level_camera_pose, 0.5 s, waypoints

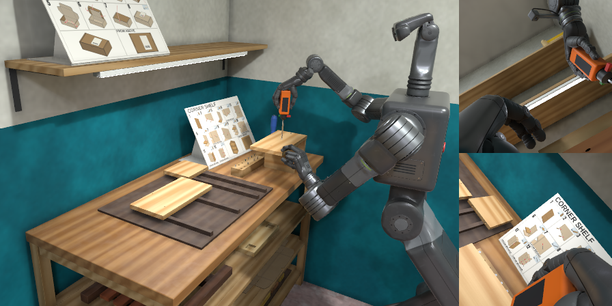R 256 383 1713, -4 100 1, -99 -4 16, 36, tips 11 21 123, 22 71 125, 5 73 125, -13 71 122, -28 69 109. L 246 547 1530, -76 -2 65, -1 100 1, 26, tips 15 -26 124, 24 -67 125, 6 -67 125, -10 -41 66, -21 -39 60. Base. Camera 689, 1 34 94, 100 -3 0
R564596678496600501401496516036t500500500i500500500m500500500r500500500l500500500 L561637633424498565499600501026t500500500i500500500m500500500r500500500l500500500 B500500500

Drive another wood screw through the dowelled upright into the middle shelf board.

R564601678498600500402498518022t507526494i498484495m500491498r500497500 Lt500500499
